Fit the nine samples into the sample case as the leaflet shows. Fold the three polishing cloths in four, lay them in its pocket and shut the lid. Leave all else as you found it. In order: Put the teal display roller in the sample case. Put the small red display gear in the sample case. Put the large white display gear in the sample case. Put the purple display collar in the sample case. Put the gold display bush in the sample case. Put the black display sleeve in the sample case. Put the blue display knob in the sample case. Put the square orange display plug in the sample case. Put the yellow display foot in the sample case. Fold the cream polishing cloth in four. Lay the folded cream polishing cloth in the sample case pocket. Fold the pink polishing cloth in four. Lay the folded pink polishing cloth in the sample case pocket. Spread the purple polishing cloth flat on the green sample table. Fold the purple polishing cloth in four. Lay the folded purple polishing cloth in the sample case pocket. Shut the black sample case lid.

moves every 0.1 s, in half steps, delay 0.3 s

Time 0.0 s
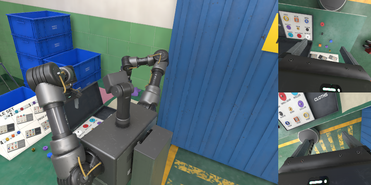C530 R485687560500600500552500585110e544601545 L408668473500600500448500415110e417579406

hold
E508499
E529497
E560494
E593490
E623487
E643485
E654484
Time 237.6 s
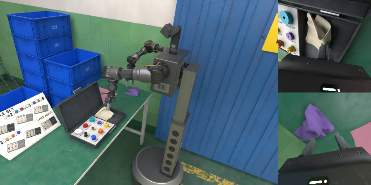C530 R493738701500600500422500438066e537630722 L448750595483591462539542582002e457647577

hold
hold
hold
hold
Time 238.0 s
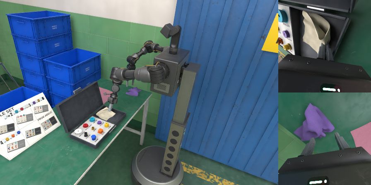C530 R493738701500600499422500438066e537630722 L450754599479586454536551578002e467654588

hold
hold
L499498498500500500510
L498494497500500500520
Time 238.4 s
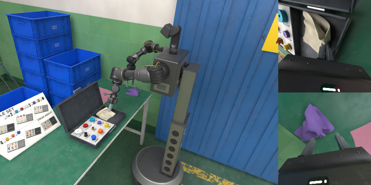C530 R493737701500600500422500438066e537630722 L450754599479586454536550578002e467653587

L498492497
L500490500
L501480506
L505470513
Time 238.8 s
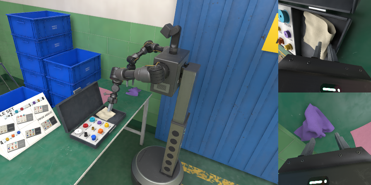C530 R493737701500600500422500438066e537630722 L450753599479586454536550578022e466653587

L509458520e499460514
L511448519e499444519
L510430522e500422525
L512416521500500500500e500406525
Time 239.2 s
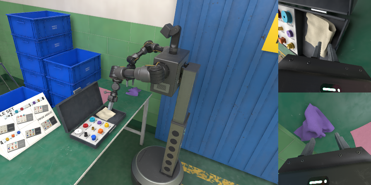C530 R493738701500600500422500438066e537630722 L451748601479586454536550578022e466648588

L515406510e498392517
L519408496e493400504
L513440490e492436498
hold
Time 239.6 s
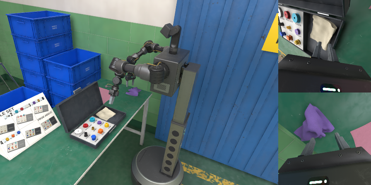C530 R493738701500600499422500438066e536630722 L453732605478587455537550578022e465630592

L501498497
hold
hold
R468504479504492503507 L501502497504512495500
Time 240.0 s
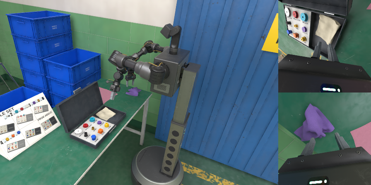C530 R493737701500600500422500438066e537630722 L455724603479586455536550578022e464622592

R433508457507486508514 L503504494508524489503
R410512440509482511500 L503504489508530486500
R408512441509482511507 L500504488508530486500
R412512444508480510500 L504504491509530488500
